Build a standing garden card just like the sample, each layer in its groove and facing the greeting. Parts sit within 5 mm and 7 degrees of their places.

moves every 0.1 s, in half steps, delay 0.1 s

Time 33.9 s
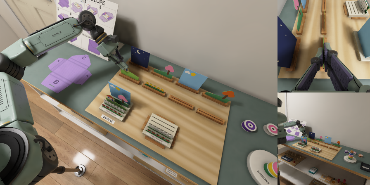C557 R489618366564569466452501412001e382592330

R530480443e492482494
R539490422e491480492
R542498411500500503500e495478494
R544500407e500482497
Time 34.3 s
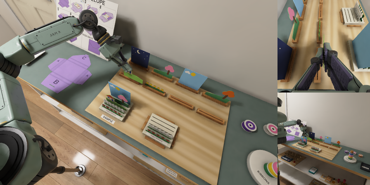C557 R496614353564569466452500412001e380587329

R545498408501502502500e506478500
R547498407501500502500e514474504
R547500407501500502500e518470506
R545500408501500502500e521466506
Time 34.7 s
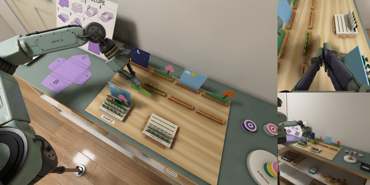C557 R505614336562571467452500412001e382583329

R545500408e531462508
R547500407500500503500e535456510
R547500407e545450509
R544500410501500502500
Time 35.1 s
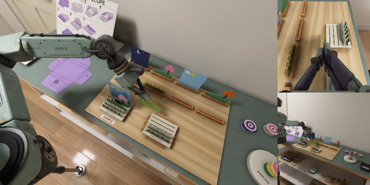C557 R516614314561573467452500412001e390571331

R539502419
R535504430
R525510449
R518512466
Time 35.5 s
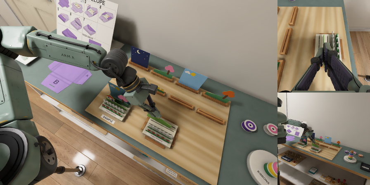C557 R524614299560573468452500412001e397564332

R508514482
R502514496
hold
hold
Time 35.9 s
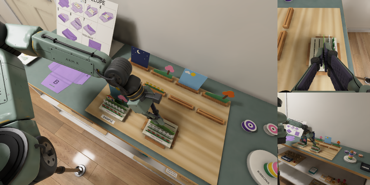C557 R526617295560573468452500412001e401562333

R500500500
hold
hold
R500506500
R502510499
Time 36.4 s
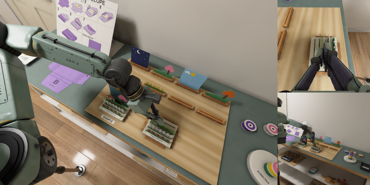C557 R526618295560573468452500412001e401562333

R502512499
R502512499
R500510500
R500508500499500498500
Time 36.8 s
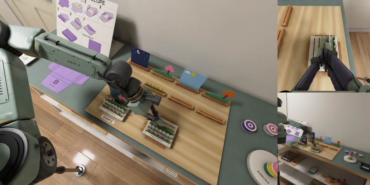C557 R526621295560573467452500412001e402562333

R497510503496500495500
R494514502495500491500
R494510502496500493500
hold
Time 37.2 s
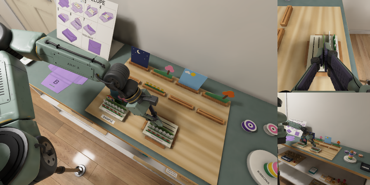C557 R526623295564569466452500412001e400566334

hold
hold
R500500500500500500509
hold
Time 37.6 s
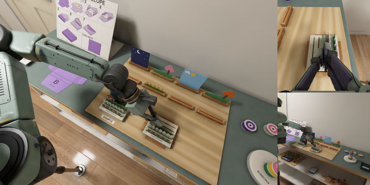C557 R525623295564569466452500412001e399567334

R500492500e502490496
R500478500
R500456500
R500436500
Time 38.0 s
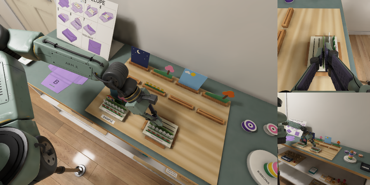C557 R525620295564569466452500412005e398566333

R503432510
R509438529
R517452557499500498521
R522470584
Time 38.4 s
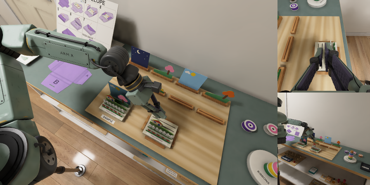C557 R527606299564569466452500412005e398565332

R525484600499500498500e520534520
R529494607499500498500e524536522
R529498607500500497500e531534521
R527500606500500497500e535530520
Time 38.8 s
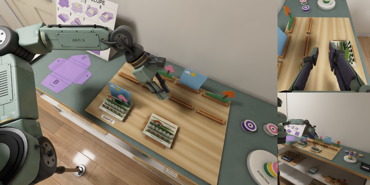C557 R532603320565568465452500412026e402572337

R529500607500500497500e540526519
R530500609e544524518
R529502607499498498500e548522516
R527502606e551520514
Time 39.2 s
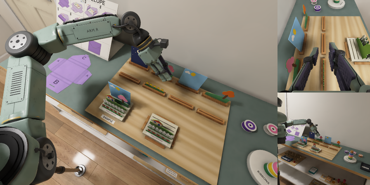C557 R538603346565566464452500412026e413580342

R525500597500500497500e556518513
R523502585e552510508
R519504565
R515506548502498499500
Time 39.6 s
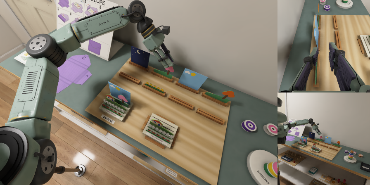C557 R542603364566565463451500413026e424583344

R508510530
R503512513
R501508502
R502504499
